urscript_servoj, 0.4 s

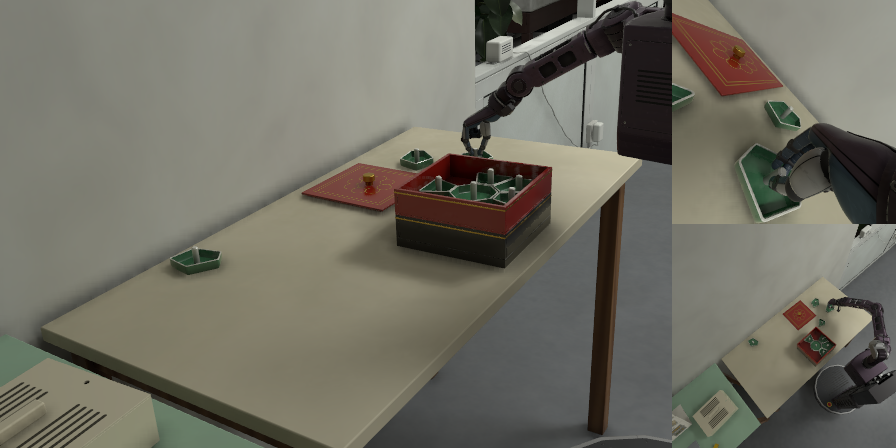R joints 88 42 -122 68 98 -20 6, 633 -238 35, 5 2 -100, 93 35 5, 6, tips 13 29 105, 20 47 106, 5 47 106, -8 34 54, -18 33 49. Torso joints 647. Base. Camera -498 1273 673, 68 -62 -40, -70 -71 -8
servoj([1.5440, 0.7250, -2.1237, 1.1807, 1.7073, -0.3454, 0.1080])
rq_move(236)
set_thumb([0.013, 0.029, 0.105])
set_index([0.020, 0.047, 0.106])
set_middle([0.005, 0.047, 0.106])
set_ring([-0.008, 0.034, 0.054])
set_little([-0.018, 0.033, 0.049])
set_torso([0.647])
set_base([0.000, 0.000, 0.0000])

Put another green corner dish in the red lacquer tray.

servoj([1.6444, 0.7577, -2.1439, 1.2911, 1.6408, -0.3989, 0.2000])
rq_move(255)
set_thumb([0.014, 0.034, 0.103])
set_index([0.019, 0.045, 0.105])
set_middle([0.005, 0.044, 0.104])
set_ring([-0.008, 0.035, 0.051])
set_little([-0.017, 0.033, 0.047])
set_base([0.000, 0.000, 0.0001])
